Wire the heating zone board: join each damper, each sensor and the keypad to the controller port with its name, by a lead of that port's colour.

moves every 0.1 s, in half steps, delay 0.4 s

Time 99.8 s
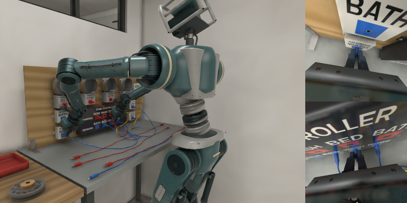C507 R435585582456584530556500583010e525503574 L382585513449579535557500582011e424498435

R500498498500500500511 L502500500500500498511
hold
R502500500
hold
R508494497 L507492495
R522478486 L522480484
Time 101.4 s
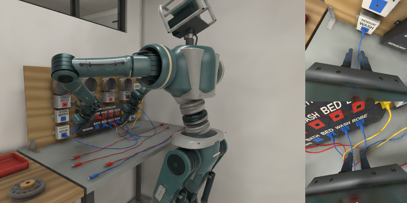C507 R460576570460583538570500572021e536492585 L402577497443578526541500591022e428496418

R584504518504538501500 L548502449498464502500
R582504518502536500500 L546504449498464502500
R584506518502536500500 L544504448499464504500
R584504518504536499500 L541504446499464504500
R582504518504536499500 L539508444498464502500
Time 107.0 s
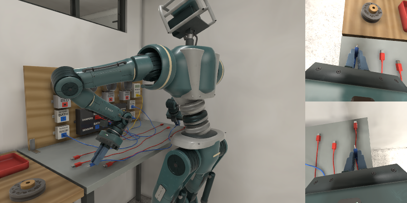C507 R549582581528574561591500458011e572504599 L446587432453575453429500571011e435506406

R406496464498464502500 L459480554500536500500
R406498464498464502500 L459480554500536500500
R408498463500462500500 L461478554500536500500
R410496463500462500500 L461474554500536500500
R410496461500462500500 L463470555500536500500
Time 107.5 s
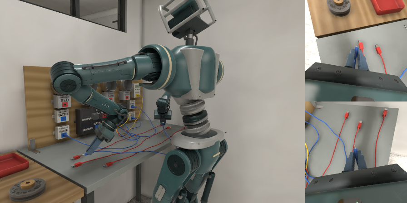C507 R519580569503574567600500496011e545504590 L434582450442578476461500592011e434502406

R408496461500462502500 L463468555500536500500
R408496461500462502500 L463466555500538500500
R408498459500464500500 L463466555502538500500
R406498460498464500500 L461468556502536500500
R402498462498462502500 L461472557500536500500
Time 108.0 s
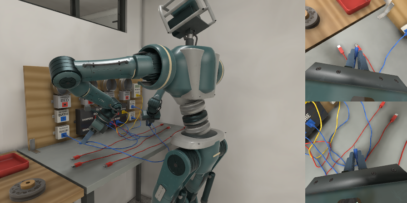C507 R496580560482574565596499527011e534502583 L424576463437578494491500600011e434499404

R398500471500462502500 L462476559500536502500
R395506482500464500500 L458480560500536502500
R394512498498466500500 L454484561503536504500e490488514
R395518514498468502500 L450484565505536505500
R399522526500474502500 L443486569505526507500
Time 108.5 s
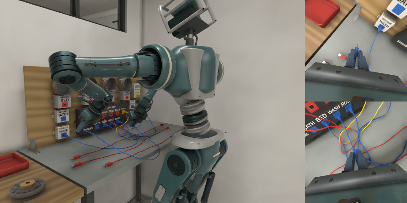C507 R470579549460574555581500559011e524499574 L414567479439578516526500597011e436495402

R404520529500484500500 L437490568506516509500
R416514521 L441494559506508509500
R435508509e485534462 L451496547503502508500
R456504502e493534473 L467498530
R474504501e499524482 L481500520
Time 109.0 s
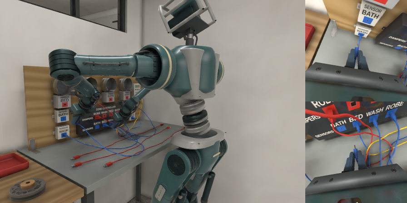C507 R441582550445573541559500581011e519500567 L400562497444575537555500584011e433493407

R486502500 L490500510502500500500
R494502499 L495500505
R498502498 L498500500
R500500500
hold
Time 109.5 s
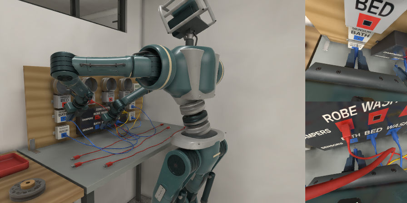C507 R424584553445574539557500582011e515508558 L389561508442571540558500582011e428494417

L500500500
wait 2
R496500503498498498500 L496500503
R493498505497498496500 L493498505498500498500
R493496507497498494500 L489498506497500496500
R492498503495498495500 L489498506497500494500
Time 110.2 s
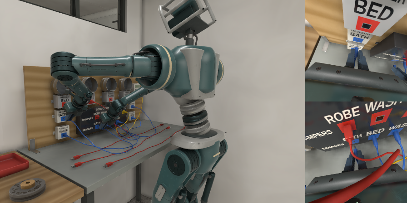C507 R423585552445574539557500582011e515509557 L388561509442571541558500582011e428494418

R490498504495500497500 L493498505
R492500503497500496500 L493500505
R494500503 L493500505
R492500503 L492500503
R491500506 L493500505
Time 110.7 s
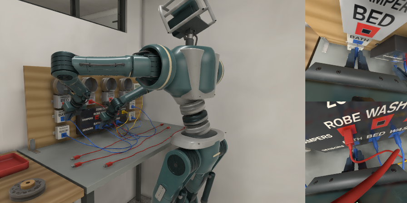C507 R422584554447577536556500583011e515509556 L386561510444573540558500582011e427493419

R487500508502500502500 L489500508
L491500506
hold
hold
hold
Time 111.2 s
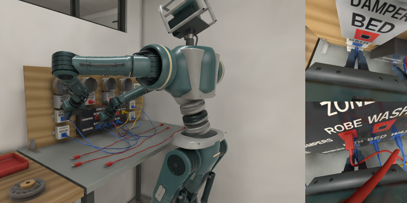C507 R420584555448578535556500583011e514510554 L384561511444573539558500582011e427493421

R487502508 L487502508503500504500
R480502512500500502500 L480502514
R480502514 L480502514
R476502516503498504500 L476502514503500504500
R476502516503494504500 L476502516503498504500e495494517
R480502514503494504500 L478502516503496504500e496496515
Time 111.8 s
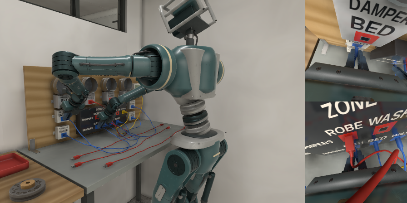C507 R419584555448577536556500583011e514510553 L384561512444573539557500582011e427493422

R480502514503500504500 L482502511503502504500
R480502512503506504500 L482502511503508504500
hold
R480502512501496504500 L482502511502498502500
hold
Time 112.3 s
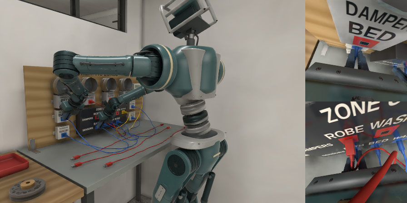C507 R418584556447577535556500583011e513512551 L382561513443573538556500583011e426493424

hold
R480502514503498504500
R482502511 L482500511
R487500508500498502500 L489500506500500502500
R492498503500498500500 L494498503500500500500
